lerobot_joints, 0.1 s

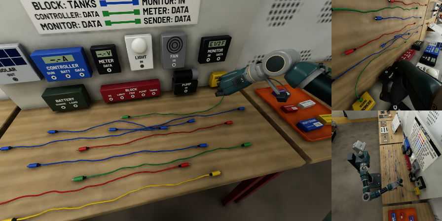R joints 72 81 -64 102 98 -58 -99, 564 -373 156, 74 -25 -62, -4 91 -41, 14, tips 17 26 107, 18 67 108, 6 44 74, -10 40 66, -22 39 59. Torso joints 655. Base. Head -12 45. Camera 132 -22 519, 69 -14 -71, -21 -98 0
{"j1.pos": 72.5, "j2.pos": 81.4, "j3.pos": -64.1, "j4.pos": 102.0, "j5.pos": 98.0, "j6.pos": -58.1, "j7.pos": -99.4, "grip.pos": 15, "thumb_x.pos": 17.3, "thumb_y.pos": 26.1, "thumb_z.pos": 106.6, "index_x.pos": 17.7, "index_y.pos": 67.4, "index_z.pos": 107.6, "middle_x.pos": 6.3, "middle_y.pos": 43.6, "middle_z.pos": 73.7, "ring_x.pos": -9.9, "ring_y.pos": 40.2, "ring_z.pos": 66.2, "little_x.pos": -21.6, "little_y.pos": 39.2, "little_z.pos": 59.3, "t1.pos": 655.5, "forward.pos": 0.0, "left.pos": 0.0, "turn_left.pos": 0.0, "pan.pos": -12.0, "tilt.pos": 44.9}

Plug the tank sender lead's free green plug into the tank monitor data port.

{"j1.pos": 72.2, "j2.pos": 81.7, "j3.pos": -64.1, "j4.pos": 101.5, "j5.pos": 98.6, "j6.pos": -57.9, "j7.pos": -100.2, "grip.pos": 16, "thumb_x.pos": 17.2, "thumb_y.pos": 26.1, "thumb_z.pos": 106.6, "index_x.pos": 17.7, "index_y.pos": 67.4, "index_z.pos": 107.6, "middle_x.pos": 6.3, "middle_y.pos": 43.7, "middle_z.pos": 73.8, "ring_x.pos": -9.9, "ring_y.pos": 40.2, "ring_z.pos": 65.9, "little_x.pos": -21.4, "little_y.pos": 39.3, "little_z.pos": 59.3, "t1.pos": 655.5, "forward.pos": -1.7, "left.pos": 45.9, "turn_left.pos": 0.0, "pan.pos": -12.0, "tilt.pos": 44.9}
